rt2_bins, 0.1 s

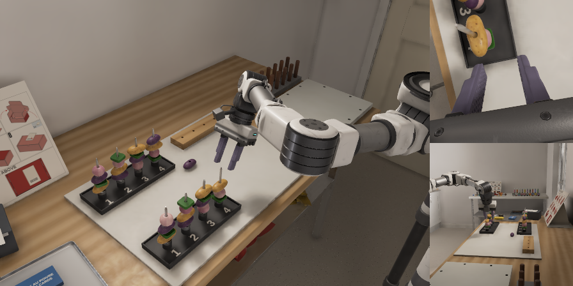R 667 125 951, 9 42 -90, 98 -21 0, 38. Base. Camera 304 924 1643, 36 -73 -58, -88 -47 5

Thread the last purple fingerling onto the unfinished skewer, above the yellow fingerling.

0 144 119 122 128 128 128 167 128 128 128
